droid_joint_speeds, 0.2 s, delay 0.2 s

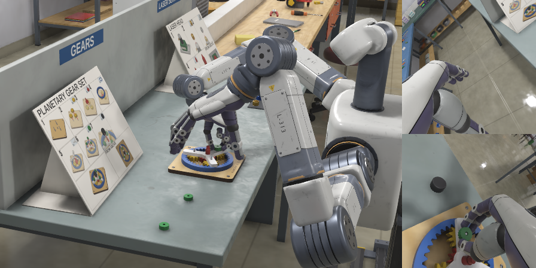R joints 116 33 -123 93 -57 107 19, 469 -238 52, 0 0 -100, -86 -52 0, 17, tips 15 30 124, 24 62 125, 6 62 125, -10 41 57, -22 41 53. L joints 153 87 -88 107 100 -116 23, 323 457 339, 0 0 -100, -100 0 0, 96, tips 15 12 123, 21 -106 124, 4 -106 125, -13 -107 122, -28 -104 102. Torso joints 574. Camera 42 1581 828, 24 -90 -37, -96 -27 5

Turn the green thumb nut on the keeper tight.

[0.07, 0.49, -0.07, 0.04, 0.58, -0.73, 1.59, 0.98, 0.000, 0.000, 0.000, 0.000, 0.000, 0.000, 0.000, 0.000, 0.000, 0.000, 0.000, 0.000, 0.000, 0.000, 0.000, 0.00, 0.00, 0.00, 0.00, 0.00, 0.00, 0.00, 0.00, 0.000, 0.000, 0.000, 0.000, 0.000, 0.000, 0.000, 0.000, 0.000, 0.000, 0.000, 0.000, 0.000, 0.000, 0.000, 0.000]
